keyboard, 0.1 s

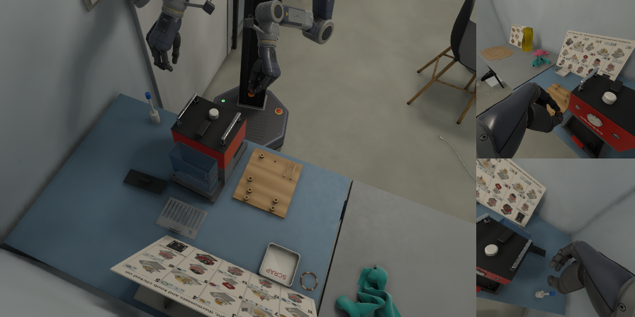R -174 685 693, 0 100 0, -53 0 -85, 15, tips 15 31 125, 23 61 126, 6 61 125, -10 40 66, -21 39 59. L 77 792 696, -48 81 -34, -58 0 82, 0, tips 16 -38 124, 17 -57 125, 6 -45 63, -10 -43 56, -22 -41 51. Base. Camera 1068, 3 88 48, 100 -4 0

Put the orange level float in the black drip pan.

R> x1 L> a17 f18 q1
